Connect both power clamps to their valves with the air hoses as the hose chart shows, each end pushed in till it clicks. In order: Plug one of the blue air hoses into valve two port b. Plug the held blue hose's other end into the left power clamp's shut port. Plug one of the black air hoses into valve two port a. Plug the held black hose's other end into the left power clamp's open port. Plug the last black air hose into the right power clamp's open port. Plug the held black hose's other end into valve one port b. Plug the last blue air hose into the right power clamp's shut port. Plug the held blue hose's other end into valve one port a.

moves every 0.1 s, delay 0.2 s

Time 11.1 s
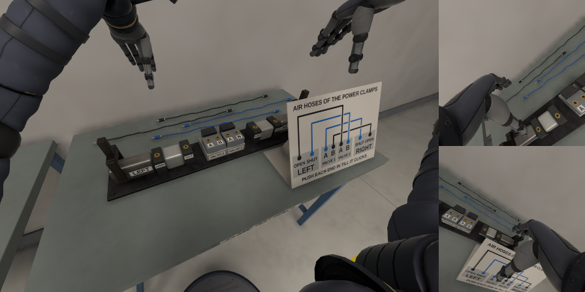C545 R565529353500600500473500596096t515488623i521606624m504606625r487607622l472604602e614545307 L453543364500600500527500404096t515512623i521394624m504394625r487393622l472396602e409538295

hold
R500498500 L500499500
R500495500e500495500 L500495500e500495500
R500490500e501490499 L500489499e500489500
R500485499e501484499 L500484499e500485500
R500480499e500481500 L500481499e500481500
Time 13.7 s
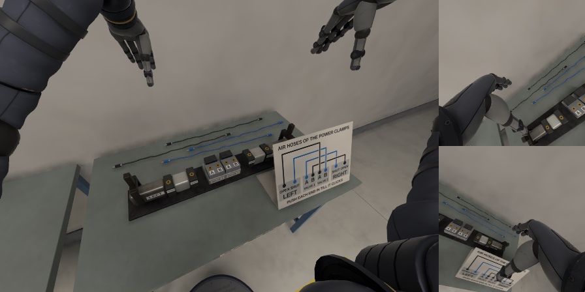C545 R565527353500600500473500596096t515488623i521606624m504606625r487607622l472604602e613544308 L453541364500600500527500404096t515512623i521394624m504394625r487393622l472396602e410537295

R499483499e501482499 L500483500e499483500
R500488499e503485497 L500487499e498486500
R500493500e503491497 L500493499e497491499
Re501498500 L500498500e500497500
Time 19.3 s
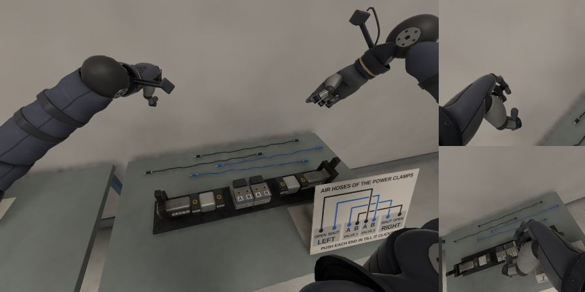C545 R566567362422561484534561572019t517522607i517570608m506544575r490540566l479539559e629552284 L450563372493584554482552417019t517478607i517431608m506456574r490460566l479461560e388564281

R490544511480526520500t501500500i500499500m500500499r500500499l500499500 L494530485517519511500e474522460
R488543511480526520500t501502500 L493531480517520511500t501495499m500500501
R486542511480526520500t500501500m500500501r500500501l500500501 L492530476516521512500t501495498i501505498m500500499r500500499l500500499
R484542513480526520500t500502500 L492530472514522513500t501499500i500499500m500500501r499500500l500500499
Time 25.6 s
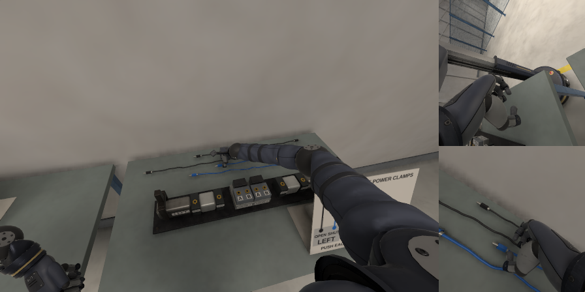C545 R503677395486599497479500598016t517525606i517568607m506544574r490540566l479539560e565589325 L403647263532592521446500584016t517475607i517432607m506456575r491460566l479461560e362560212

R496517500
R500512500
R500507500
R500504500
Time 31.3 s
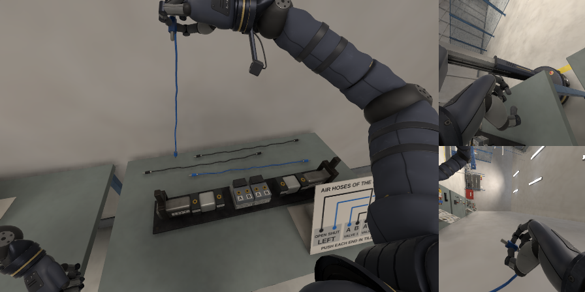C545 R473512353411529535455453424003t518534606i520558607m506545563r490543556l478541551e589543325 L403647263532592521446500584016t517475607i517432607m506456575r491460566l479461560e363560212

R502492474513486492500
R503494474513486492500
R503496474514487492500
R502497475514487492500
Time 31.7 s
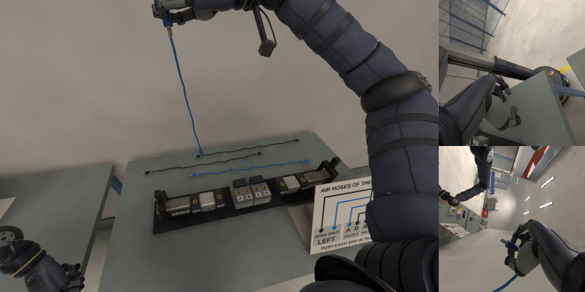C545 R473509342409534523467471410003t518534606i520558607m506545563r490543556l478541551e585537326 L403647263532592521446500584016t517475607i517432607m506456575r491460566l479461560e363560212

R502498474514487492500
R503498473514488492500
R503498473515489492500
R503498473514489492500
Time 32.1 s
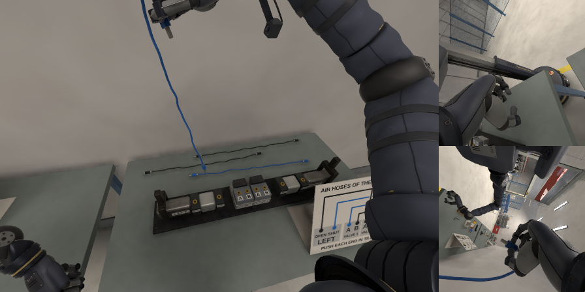C545 R475508331410541514483495402003t518534606i520558607m506545563r490543556l478541551e581530326 L403647262532592521446500584016t517475607i517432607m506456575r491460566l479461560e363560212

R503498472514489493500
R504498473513490494500
R503498473512491494500
R503499476510493494500
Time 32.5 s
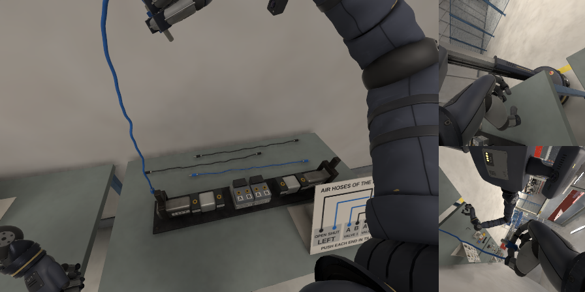C545 R476508319413548509499517401003t518534606i520558607m506545563r490543556l478541551e578523325 L403647263532592521446500584016t517475607i517432607m506456575r491460566l479461560e363560212

R502501479508494495500
R501501486505495496500t500516490
R501501494
hold
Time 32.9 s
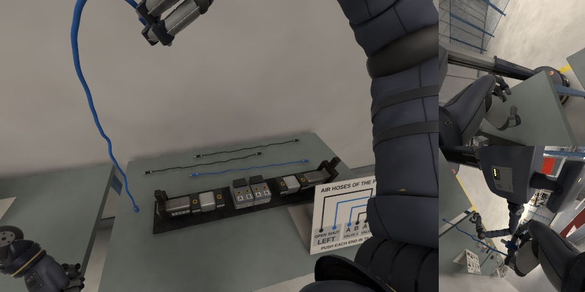C545 R477508310416554507511529405002t517534606i520558607m506545563r490543556l478541551e575518324 L403647263532592521446500584016t517475607i517432607m506456575r491460566l479461560e363560212

R501500501
hold
hold
hold
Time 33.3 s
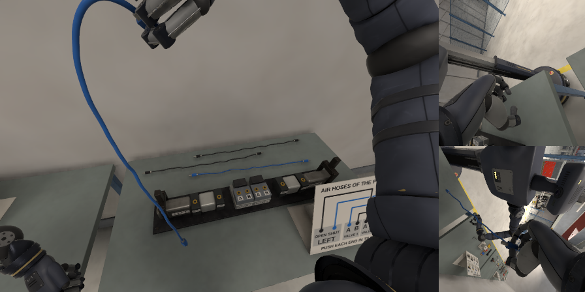C545 R477508309416554507511529405002t515534606i520558608m506545563r490543556l478541551e575518324 L403647262532592521446500584016t517475607i517432607m506456575r491460566l479461560e362560212

R500500499
hold
Rt504515492i502484490
hold
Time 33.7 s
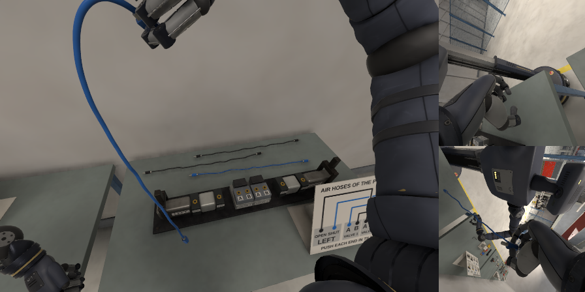C545 R477508309416554507511529405002t514535606i520558608m506545563r490543556l478541551e575518324 L403647263532592521446500584016t517475607i517432607m506456575r491460566l479461560e363560212

hold
hold
hold
hold
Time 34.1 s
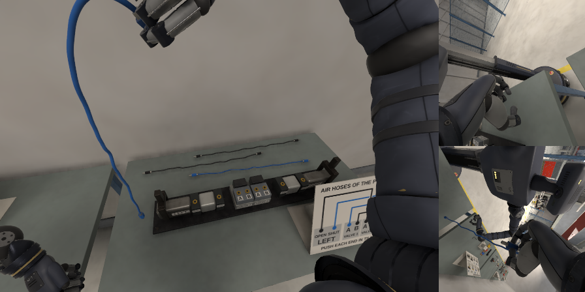C545 R477508309416554507511529405002t515534606i519558608m506545563r490543556l478541551e575518324 L403647263532592521446500584016t517475607i517432607m506456575r491460566l479461560e363560212

hold
hold
hold
hold
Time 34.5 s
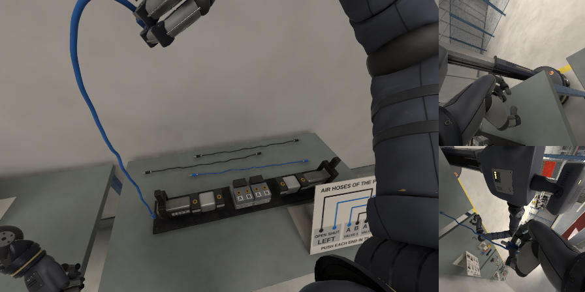C545 R477508309416554507511529405002t515534606i519558608m506545563r490543556l478541551e575518324 L403647263532592521446500584016t517475607i517432607m506456575r491460566l479461560e363560212

hold
hold
hold
hold
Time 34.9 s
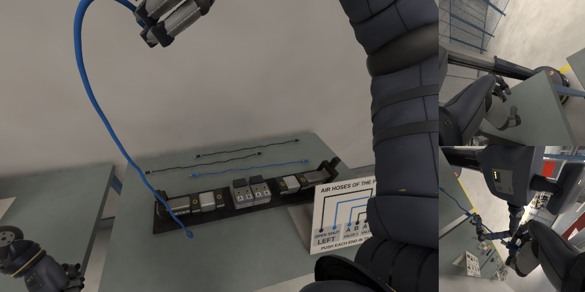C545 R477508309416554507511529405002t515534606i519558608m506545563r490543556l478541551e575518324 L403647263532592521446500584016t517475607i517432607m506456575r491460566l479461560e363560212

hold
hold
hold
hold
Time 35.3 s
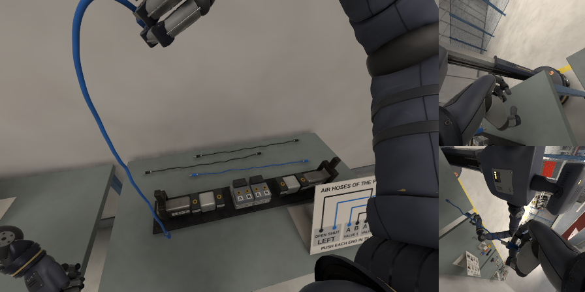C545 R477508309416554507511529405002t515534606i519558608m506545563r490543556l478541551e575518324 L403647263532592521446500584016t517475607i517432607m506456575r491460566l479461560e363560212

hold
hold
hold
hold
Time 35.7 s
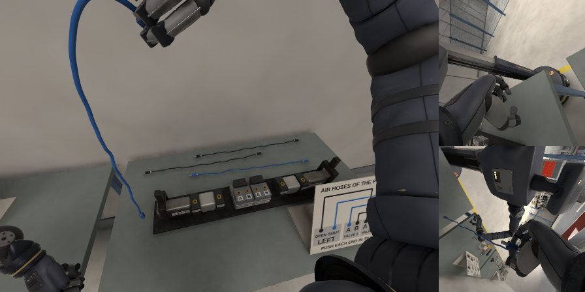C545 R477508309416554507511529405002t515534606i519558608m506545563r490543556l478541551e575518324 L403647263532592521446500584016t517475607i517432607m506456575r491460566l479461560e363560212

hold
hold
hold
hold
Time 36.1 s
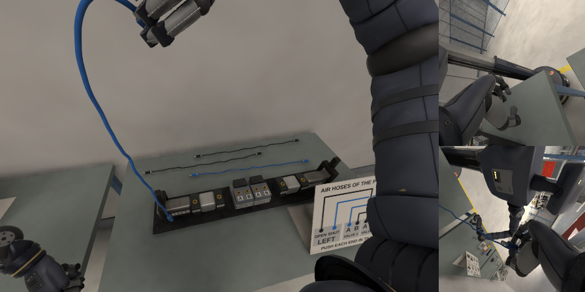C545 R477508309416554507511529405002t515534606i519558608m506545563r490543556l478541551e575518324 L403647263532592521446500584016t517475607i517432607m506456575r491460566l479461560e363560212

hold
hold
Rt504515493i503483489
hold
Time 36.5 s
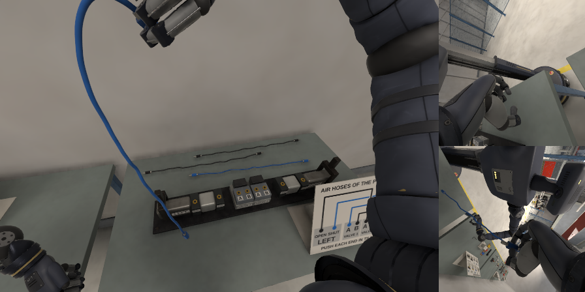C545 R477508309416554507511529405002t515534606i519558608m506545563r490543556l478541551e575518324 L403647263532592521446500584016t517475607i517432607m506456575r491460566l479461560e363560212

hold
hold
hold
hold
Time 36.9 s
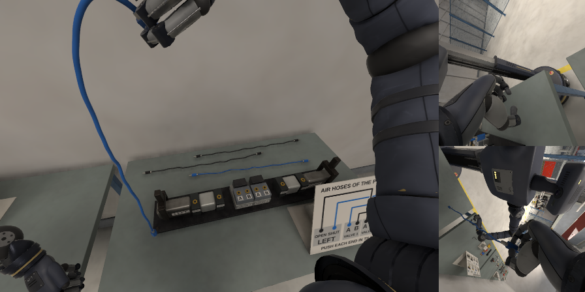C545 R477508309416554507511529405003t516534606i519558608m506545563r490543556l478541551e575518324 L403647263532592521446500584016t517475607i517432607m506456575r491460566l479461560e363560212

hold
hold
hold
hold
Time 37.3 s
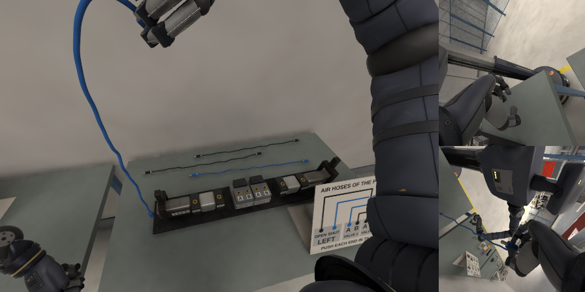C545 R477508309416554507511529405003t516534606i519558608m506545563r490543556l478541551e575518324 L403647263532592521446500584016t517475607i517432607m506456575r491460566l479461560e363560212

hold
hold
hold
hold
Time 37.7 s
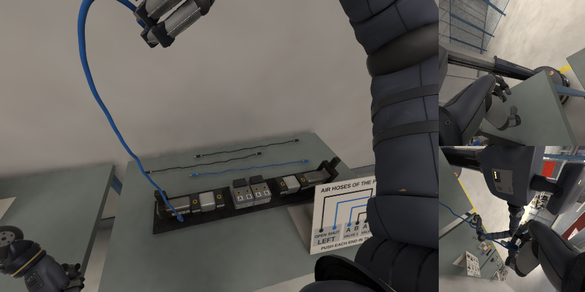C545 R477508309416554507511529405003t516534607i519558608m506545563r490543556l478541551e575518324 L403647263532592521446500584016t517475607i517432607m506456575r491460566l479461560e363560212

hold
hold
hold
hold
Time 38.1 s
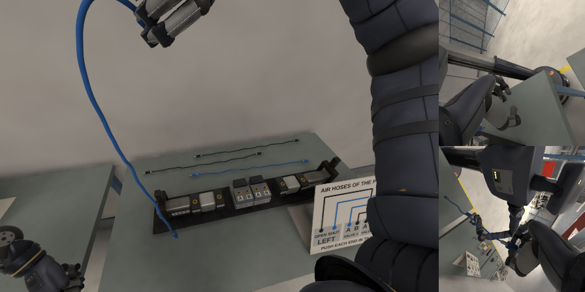C545 R477508309416554507511529405003t516534607i519558608m506545563r490543556l478541551e575518324 L403647263532592521446500584016t517475607i517432607m506456575r491460566l479461560e363560212

hold
hold
hold
hold
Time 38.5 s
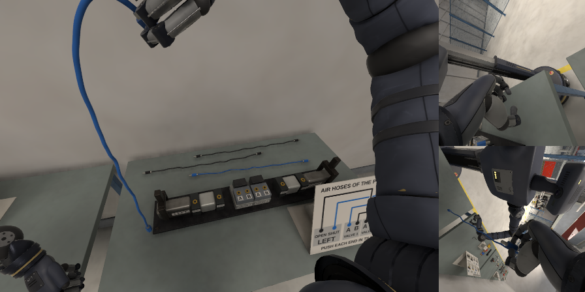C545 R477508309416554507511529405003t516534607i519558608m506545563r490543556l478541551e575518324 L403647263532592521446500584016t517475607i517432607m506456575r491460566l479461560e363560212

hold
hold
hold
hold
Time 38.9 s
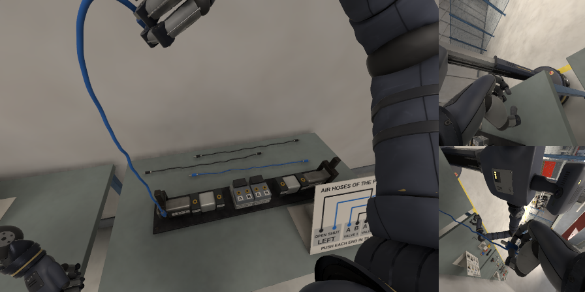C545 R477508309416554507511529405003t516534607i519558608m506545563r490543556l478541551e575518324 L403647263532592521446500584016t517475607i517432607m506456575r491460566l479461560e363560212

hold
hold
hold
hold
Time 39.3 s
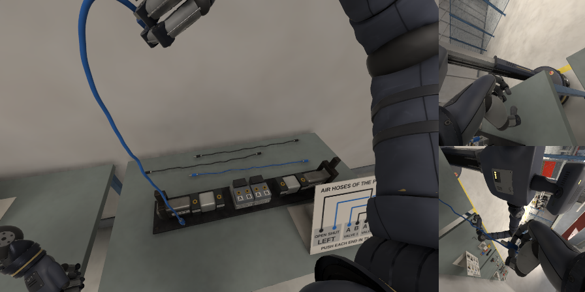C545 R477508309416554507511529405003t516534607i519558608m506545563r490543556l478541551e575518324 L403647263532592521446500584016t517475607i517432607m506456575r491460566l479461560e363560212

hold
hold
hold
hold
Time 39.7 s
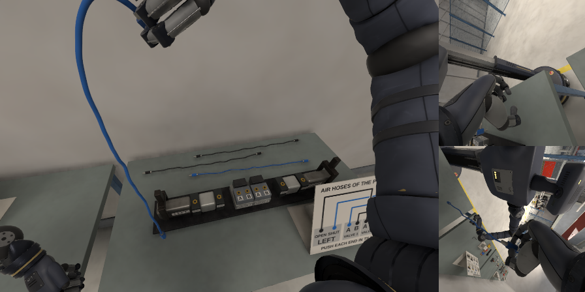C545 R477508309416554507511529405003t516534607i519558608m506545563r490543556l478541551e575518324 L403647263532592521446500584016t517475607i517432607m506456575r491460566l479461560e363560212

hold
hold
hold
hold
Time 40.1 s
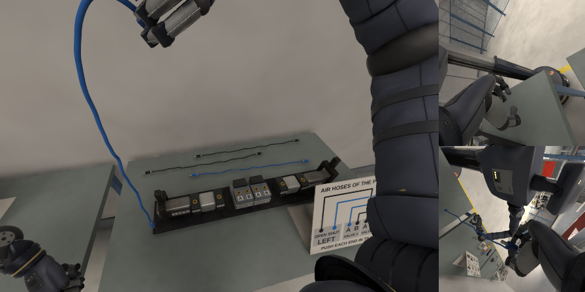C545 R477508309416554507511529405003t516534607i519558608m506545563r490543556l478541551e575518324 L403647263532592521446500584016t517475607i517432607m506456575r491460566l479461560e363560212

hold
hold
hold
hold
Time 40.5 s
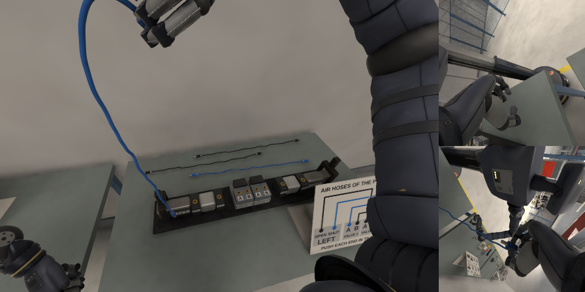C545 R477508309416554507511529405003t516534607i519558608m506545563r490543556l478541551e575518324 L403647263532592521446500584016t517475607i517432607m506456575r491460566l479461560e363560212

hold
hold
hold
hold
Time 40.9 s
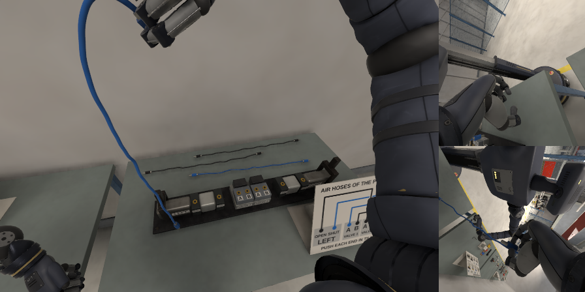C545 R477508309416554507511529405003t516534607i519558608m506545563r490543556l478541551e575518324 L403647263532592521446500584016t517475607i517432607m506456575r491460566l479461560e363560212

hold
hold
hold
hold
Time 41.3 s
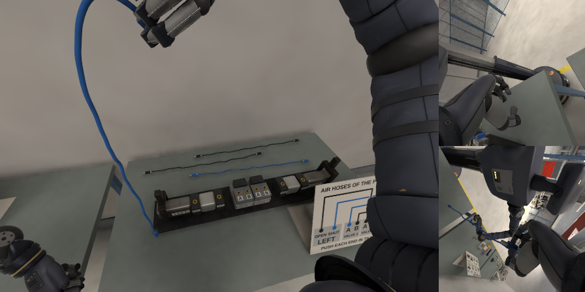C545 R477508309416554507511529405003t516534607i519558608m506545563r490543556l478541551e575518324 L403647263532592521446500584016t517475607i517432607m506456575r491460566l479461560e363560212

hold
hold
hold
hold
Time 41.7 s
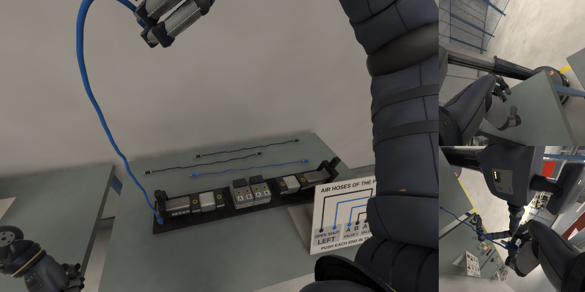C545 R477508309416554507511529405003t516534607i519558608m506545563r490543556l478541551e575518324 L403647263532592521446500584016t517475607i517432607m506456575r491460566l479461560e363560212

hold
hold
hold
hold
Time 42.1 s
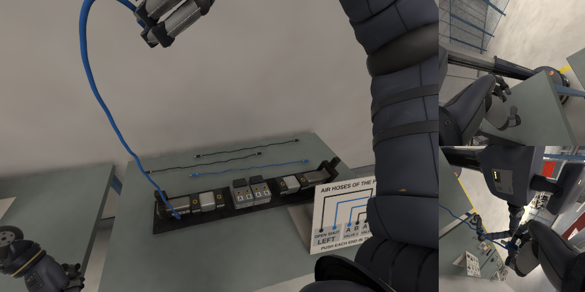C545 R477508309416554507511529405003t516534607i519558608m506545563r490543556l478541551e575518324 L403647263532592521446500584016t517475607i517432607m506456575r491460566l479461560e363560212

hold
hold
Re493508506
Re485518512
